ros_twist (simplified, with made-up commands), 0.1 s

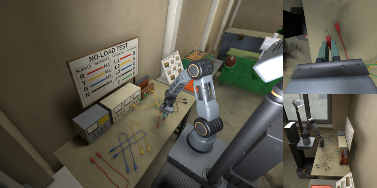R 347 -71 79, -7 36 -93, 98 19 0, 11. Base. Camera 67 616 872, 47 -63 -62, -79 -61 2

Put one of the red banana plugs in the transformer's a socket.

twist: {linear: {x: 0.146, y: -0.139, z: 0.017}, angular: {x: -0.01, y: -0.01, z: -1.20}}
gripper: {position: 0.000}
cmd_vel: {linear: {x: 0.000, y: 0.000}, angular: {z: 0.00}}
